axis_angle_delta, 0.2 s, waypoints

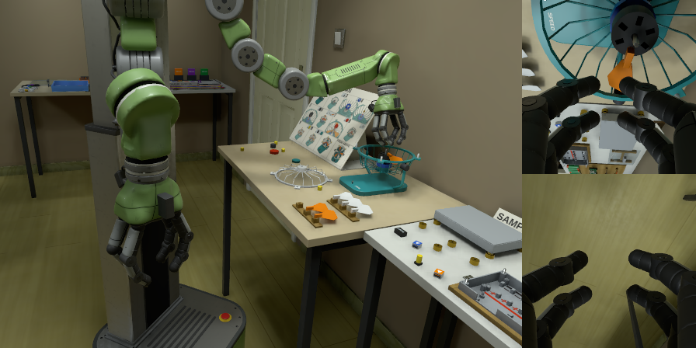R 352 -519 155, 0 0 -100, 34 94 0, 35, tips 19 -26 146, 18 25 147, -18 25 147, -18 -25 146. L 609 377 174, 25 -26 -93, 68 73 -2, 16, tips 18 16 147, 18 -16 146, -18 -16 146, -18 16 146. Base. Camera 699 -940 516, -36 86 -36, 92 40 5

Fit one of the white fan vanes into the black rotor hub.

right position: 0.0 0.0 0.0; thumb: 0.0 0.0 0.0; index: 0.0 0.0 0.0; middle: 0.0 0.0 0.0; ring: 0.0 0.0 0.0
left position: -2.7 -4.9 -0.1; rotation: 0.03 0.02 1.00 17.6; gripper: 1.6; thumb: 0.0 0.0 0.0; index: 0.0 0.0 0.0; middle: 0.0 0.0 0.0; ring: 0.0 0.0 0.0
base: 0.0 0.0 0.0
